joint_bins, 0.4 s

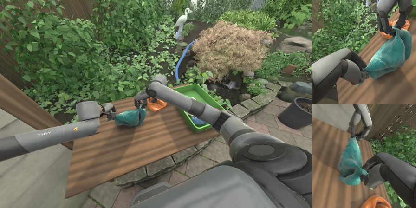R joints 34 42 -36 107 62 -67 -10, 576 -89 171, 0 1 -100, 52 85 0, 1, tips 18 45 120, 25 61 124, 6 63 124, -14 58 121. L joints 69 65 -90 121 35 -53 78, 557 95 173, 0 0 -100, -96 26 0, 3, tips 19 -40 122, 25 -59 124, 6 -58 124, -13 -54 121. Torso joints 709. Base. Camera 125 -26 683, 64 -23 -73, -33 -94 0

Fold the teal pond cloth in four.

130 133 134 144 123 117 152 0 128 128 128 128 128 128 128 128 128 128 128 128 143 140 131 133 157 142 93 0 128 128 128 128 128 128 128 128 128 128 128 128 127 128 128 128
